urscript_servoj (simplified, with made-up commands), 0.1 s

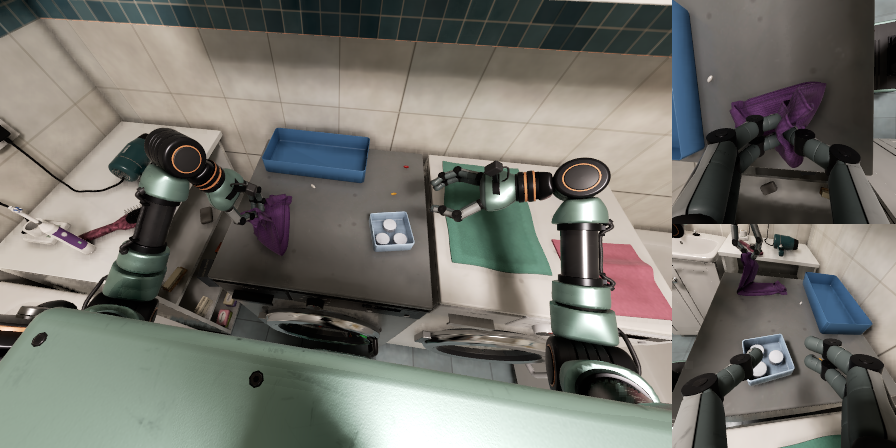R joints 19 27 103 84 -92 22, 517 -172 1034, 17 83 -53, 98 -8 19, 46, tips 0 -32 145, 12 30 147, -12 30 147. L joints 11 31 124 51 -112 19, 449 266 976, 20 -25 -95, -97 11 -23, 0, tips 0 7 142, 12 -10 144, -12 -9 145. Torso joints 735. Base. Head 9 57. Camera 122 11 1482, 53 8 -84, 15 -99 0
right: servoj([0.3255, 0.4784, 1.7998, 1.4605, -1.6042, 0.3756])
right: rq_move(163)
right: set_thumb([0.000, -0.032, 0.145])
right: set_index([0.012, 0.030, 0.147])
right: set_middle([-0.012, 0.030, 0.147])
left: servoj([0.1847, 0.5462, 2.1646, 0.8830, -1.9475, 0.3284])
left: rq_move(255)
left: set_thumb([0.000, 0.007, 0.142])
left: set_index([0.012, -0.010, 0.144])
left: set_middle([-0.012, -0.009, 0.145])
set_torso([0.735])
set_base([0.000, 0.000, 0.0000])
set_head([0.1492, 1.0005])

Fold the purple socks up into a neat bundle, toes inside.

right: servoj([0.3249, 0.4791, 1.8000, 1.4615, -1.6038, 0.3754])
right: rq_move(162)
right: set_index([0.012, 0.031, 0.147])
right: set_middle([-0.012, 0.031, 0.147])
left: servoj([0.2154, 0.4064, 2.0656, 0.6950, -1.9432, 0.2975])
left: set_thumb([0.000, -0.013, 0.131])
left: set_index([0.012, 0.007, 0.136])
left: set_middle([-0.012, 0.007, 0.136])
set_head([0.1472, 1.0000])
